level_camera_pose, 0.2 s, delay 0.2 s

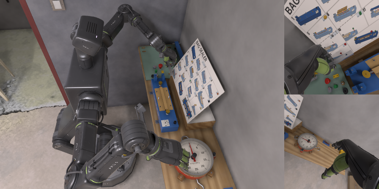R 97 666 258, 0 100 0, 100 0 5, 96, tips 15 -12 123, 21 106 124, 4 106 125, -13 107 122, -28 104 102. L 203 936 985, 1 100 0, -99 1 -14, 2, tips 15 -35 124, 15 -61 125, 7 -45 64, -10 -42 56, -22 -42 51. Base. Camera 1095, 2 79 62, 100 -3 0
R524667314500600500600500505096t500500500i500500500m500500500r500500500l500500500 L551734496501600500401501486002t500500500i500500500m500500500r500500500l500500500 B500500500

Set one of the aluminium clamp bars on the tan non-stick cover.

L550739472501600500401501486000t502484494i503516495r500501500
